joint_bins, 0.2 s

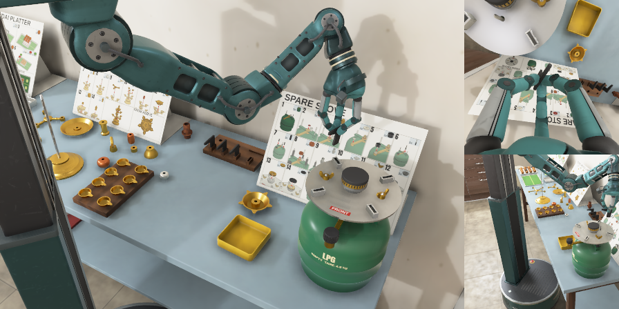R joints -6 48 80 -44 -111 -131, 594 -28 319, -6 -5 -100, -38 92 -3, 2, tips 0 -13 152, 6 4 151, -7 4 150. Torso joints 743. Base. Camera 36 -788 928, 28 74 -61, 94 -35 0

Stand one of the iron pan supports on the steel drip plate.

146 147 95 126 133 141 0 128 128 128 129 128 128 128 128 128 128 128 128 128
